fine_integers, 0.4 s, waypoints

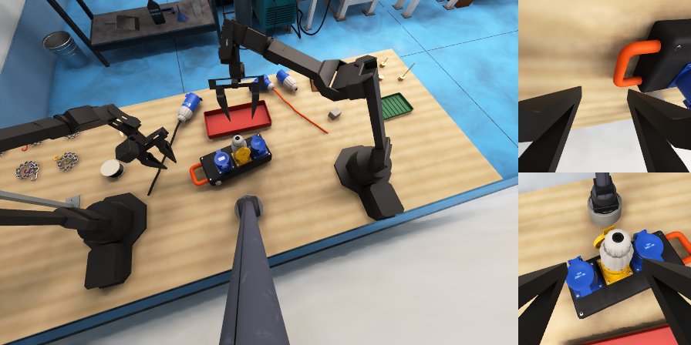R 245 -34 220, -66 8 -75, 13 99 -1, 64. L 198 237 102, -46 -37 -80, 25 -92 29, 39. Camera -105 -12 642, 35 -8 -93, -22 -98 0
24459,-3403,21964,-1577,-24163,-488,6378,19761,23651,10180,26812,2361,-7349,3914

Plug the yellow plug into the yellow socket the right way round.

24688,-3541,22386,-1376,-24180,-543,6374,19936,24068,10484,26812,2361,-7349,3914
